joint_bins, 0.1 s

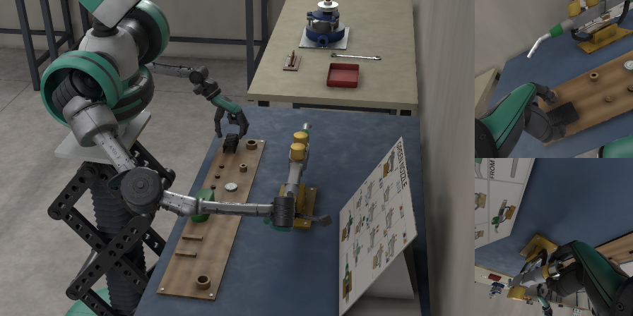R joints 48 33 -42 57 103 -88 98, 531 -137 932, -6 100 -2, -17 -3 -98, 28, tips 13 27 124, 24 69 125, 6 70 125, -10 43 56, -22 42 51. L joints -53 27 27 136 47 -47 7, 267 316 857, 3 -23 -97, -100 -6 -1, 52, tips 15 -13 124, 24 -80 125, 6 -80 125, -10 -40 66, -22 -40 59. Torso joints 327. Base. Camera 732 -1568 1969, -19 83 -53, 98 21 -3

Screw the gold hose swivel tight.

127 129 128 129 128 128 128 34 128 128 128 128 128 128 128 128 128 128 128 128 128 128 128 127 128 128 129 128 128 128 138 128 128 128 128 128 128 128 128 128 128 128 128 128 128 128 128 128 128 128
